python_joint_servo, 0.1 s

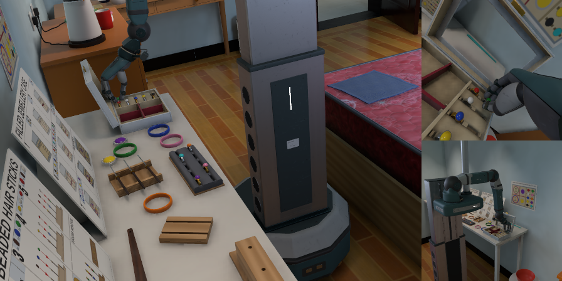R joints -90 78 95 -32 0, 49 541 44, 0 4 -100, 1 100 4, 6, tips 15 36 124, 24 57 125, 6 58 125. Torso joints 881. Base. Camera -1454 608 615, 86 -21 -47, -31 -94 -14
arm.servo_j([-1.563, 1.370, 1.651, -0.560, 0.000])
arm.gripper.move(0.006)
arm.move_thumb(0.015, 0.036, 0.124)
arm.move_index(0.024, 0.057, 0.125)
arm.move_middle(0.006, 0.058, 0.125)
torso.move(0.881)
base.move(0.000, 0.000, 0.000)

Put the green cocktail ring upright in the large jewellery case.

arm.gripper.move(0.005)
